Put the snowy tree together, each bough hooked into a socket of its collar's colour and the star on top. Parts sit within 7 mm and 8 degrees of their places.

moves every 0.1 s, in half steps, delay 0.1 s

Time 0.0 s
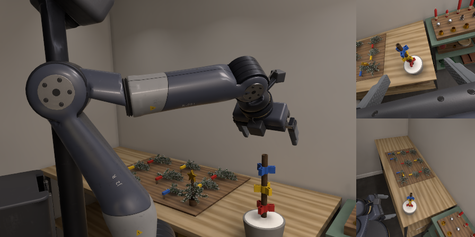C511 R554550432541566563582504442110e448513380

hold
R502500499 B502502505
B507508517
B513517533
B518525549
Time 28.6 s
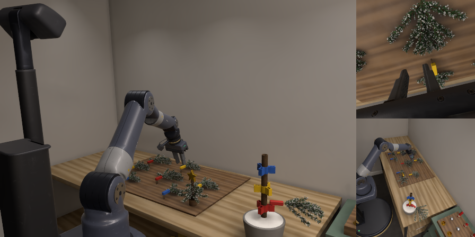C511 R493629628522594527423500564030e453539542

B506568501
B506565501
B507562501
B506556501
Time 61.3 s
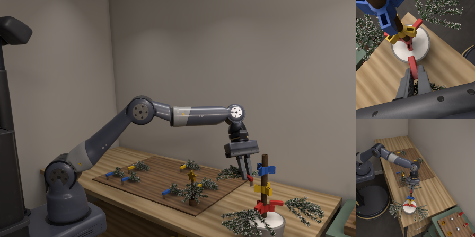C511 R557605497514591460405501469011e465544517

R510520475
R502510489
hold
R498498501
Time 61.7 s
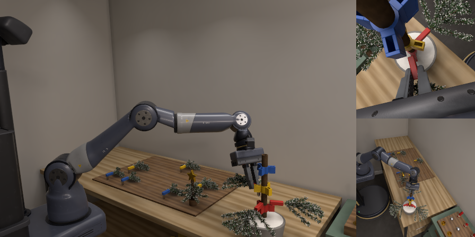C511 R560609490514590460406500467011e467548514

hold
R498500501
R499504496
R501508491502500499500
R502510493
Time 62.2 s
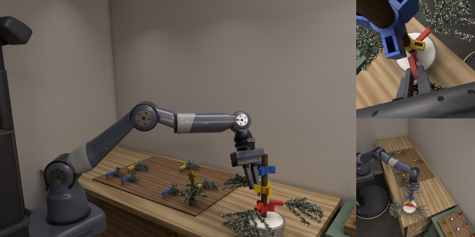C511 R560610490514591460406500467011e468549514

R499510496
R497512499
R497514499
R498518501
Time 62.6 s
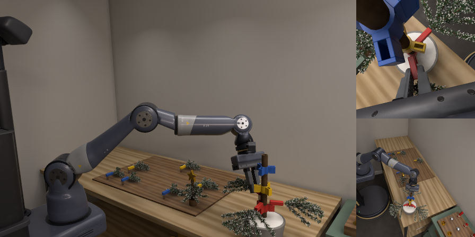C511 R561612489515591461406501467011e468549514

R498520501
R498520501
R498516501
R498508501
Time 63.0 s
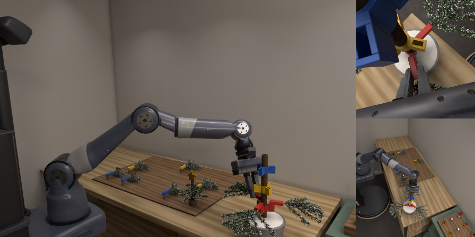C511 R561617489515591460406501467011e469550514

hold
hold
R498500501500500500519
hold
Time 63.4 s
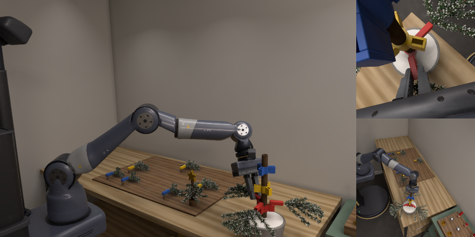C511 R561618489515591460406501467016e469550514

R498498501
R498494501
R497488503
R496478506
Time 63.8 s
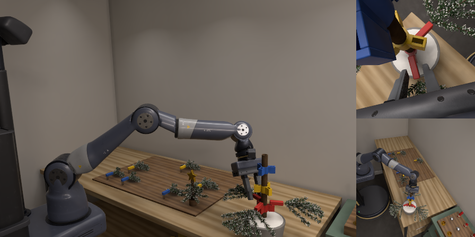C511 R561618489515591460406501467030e469550514

R492460513
R490444525502500499500
R479440550504504499500
R468446573505508496500
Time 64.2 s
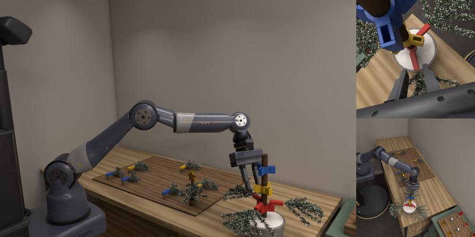C511 R559609493515591461406502467030e467547515

R462460592511512494500
R461474601516516492500
R462488603521518488500
R463496606524518485500
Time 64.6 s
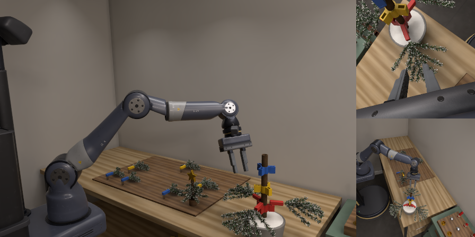C511 R552601513516593468403509477030e460538522

R463504606527518486500
R466510608527518486500
R468512607529518486500
R468514609529518487500
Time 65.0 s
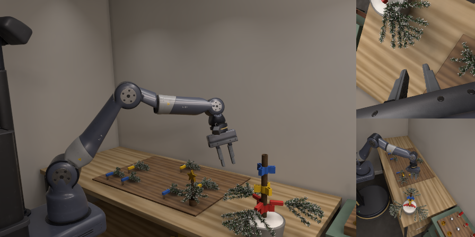C511 R544603540525596486403524496030e449529529

R469518604528518490500
R469520604525518493500
R467522605522520496500
R466524603517522500500
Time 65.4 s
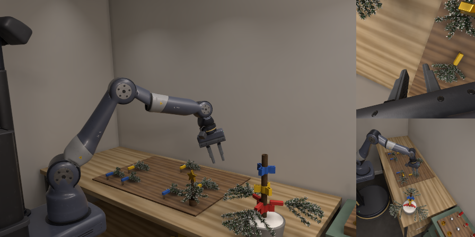C511 R538607560529596499405529512030e445526533

R466524601513522506500
R464524597510520509500
R464524596507520513500
R460526597503522516500
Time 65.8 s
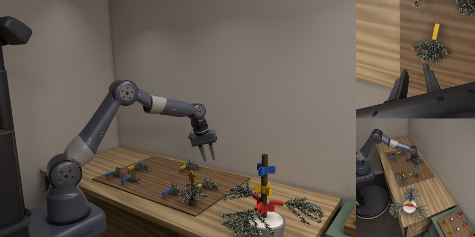C511 R530613585523597503408521532030e445531545

R458526598500520517500
R456524596500520517500
R455524594499520515500
R455524594499520515500
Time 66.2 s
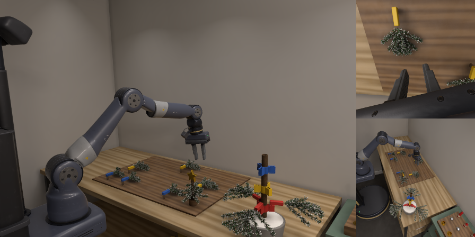C511 R521619606511599500412510546030e448541558

R454524593498520513500
R454524593500518513500
R452524593503518509500
R456522586504516505500
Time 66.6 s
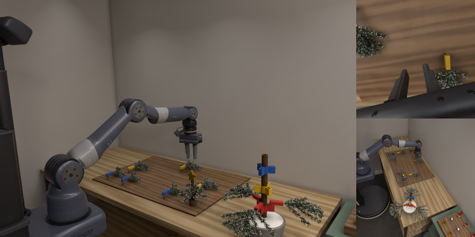C511 R511625627502600499419502559030e449554570

R461520575503510503500
R469518562503506501500
R477514544
R485510529
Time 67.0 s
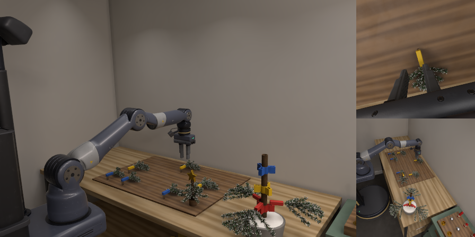C511 R504629640501600500423501563030e447562577

R494506513
hold
hold
hold
R499506496
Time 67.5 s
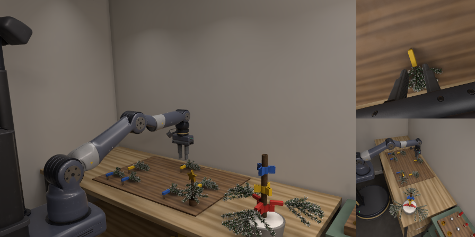C511 R503630643501600500422500563030e447566579

R500514494500502500500
R500522494
R501524496502502499500
R501526496
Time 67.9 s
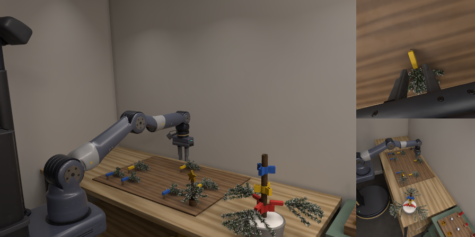C511 R503633643501600500423500564030e447566579

R501524496
R499522496
R499518496
R499518498
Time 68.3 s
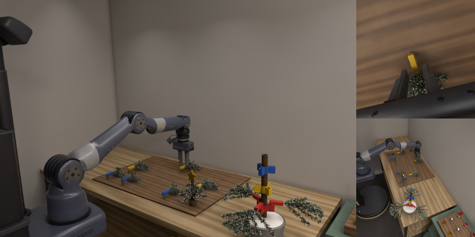C511 R503639642501600501423500564030e447566579

R499514498
R499510498
R499506498
hold
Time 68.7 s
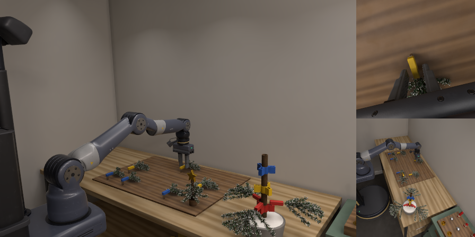C511 R503642642501600501423500564030e448567579

hold
R499498498500500500470
hold
hold
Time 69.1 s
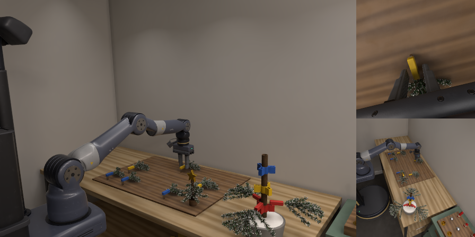C511 R503643642501600501423500564026e448567580

hold
hold
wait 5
R499494498
R499478498
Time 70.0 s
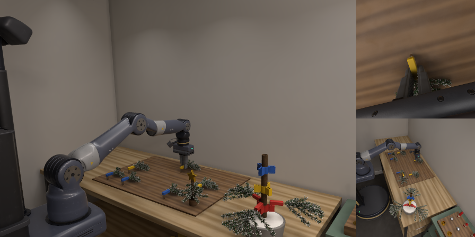C511 R503643642501600501423500564011e448567580

R499458498
R499432498
R499416498
R499422498
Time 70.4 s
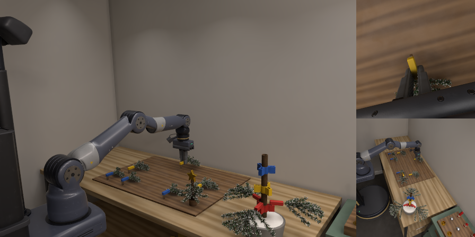C511 R503632642501600501423500564011e447563578

R499440496
R499466496
hold
hold
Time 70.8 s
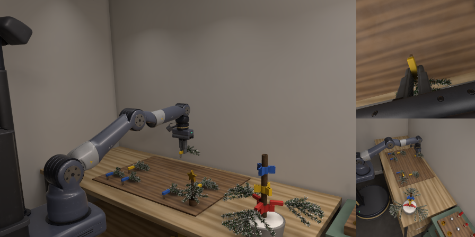C511 R503621642501600501423500564011e446562578

hold
B500499500
B499492500
B498479500
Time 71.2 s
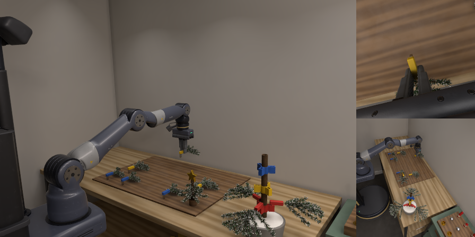C511 R503621642501600501423500564011e447563577

B496464500
B494453501
B493445501
R499498498 B493442501
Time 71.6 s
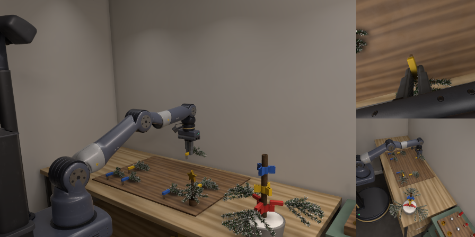C511 R515621630501600501423500564011e460562563

B493441500
B494447500
B495456500
B496466501
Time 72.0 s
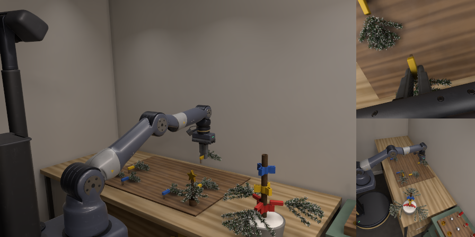C511 R532621612501600501423500564011e476563547

B498480500
hold
hold
hold
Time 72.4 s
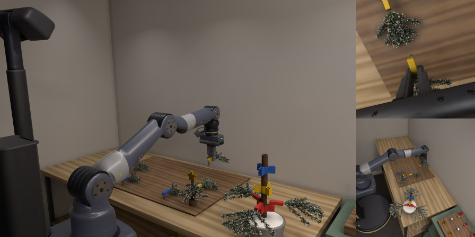C511 R537621607501600501423500564011e480563543

hold
hold
R508492476
R517486452
